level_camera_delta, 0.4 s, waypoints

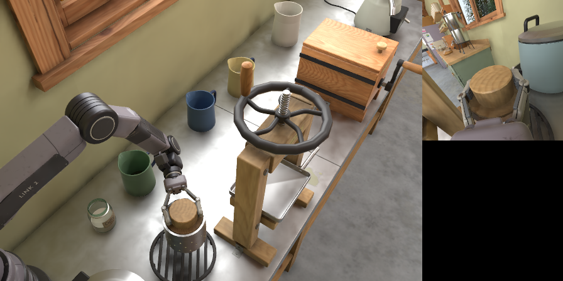R -77 808 458, 28 7 -96, -96 0 -28, 64. Camera 1005, -1 76 65, 100 2 0

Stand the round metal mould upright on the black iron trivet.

R489561485500514500491
